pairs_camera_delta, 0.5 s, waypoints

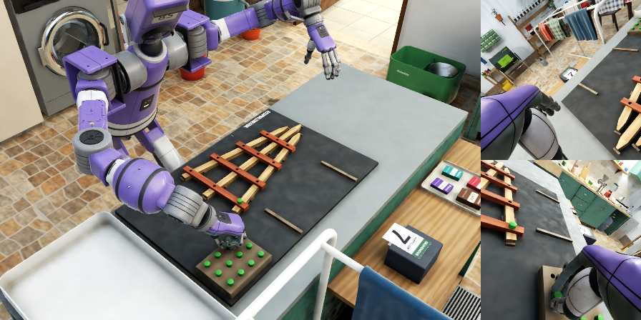R -33 218 1211, 0 76 65, 95 -20 23, 6, tips 15 35 124, 24 57 125, 6 57 125, -10 41 64. L 254 -301 1540, 0 76 65, -54 -55 64, 96, tips 15 12 123, 21 -106 124, 4 -106 125, -13 -107 122. Base. Camera 1007, 0 -76 -65

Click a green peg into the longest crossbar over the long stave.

R: position x=-2 y=-39 z=-19 rotation rx=+0.2 ry=-0.4 rz=-0.3 grip=-6 thumb thumb_x=+2 thumb_y=+14 thumb_z=-4 index index_x=-1 index_y=-7 index_z=-2 middle middle_x=+0 middle_y=-7 middle_z=-3 ring ring_x=+0 ring_y=+1 ring_z=-6 | L: position x=+0 y=+0 z=-1 rotation rx=+0.1 ry=-0.2 rz=-0.2 | base forward=+0 left=+0 turn_left=+0.0
